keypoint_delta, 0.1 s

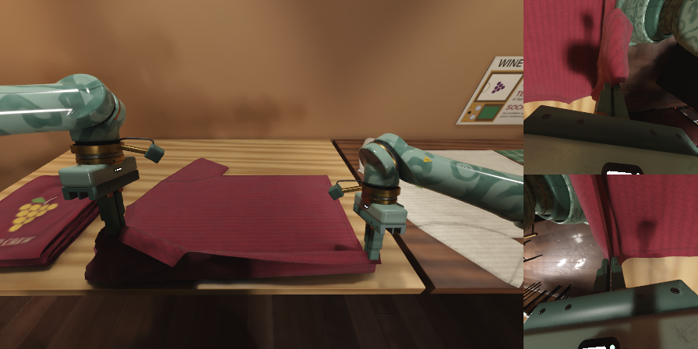R 240 389 253, 1 92 -39, 0 39 92, 4. L -270 289 243, -1 94 -34, 0 -34 -94, 3. Base. Head 0 36. Camera 461, 0 58 81, 100 0 0

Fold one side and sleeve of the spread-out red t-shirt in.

R500504518500496493500495484 L501498533500512528500505521 B500500500
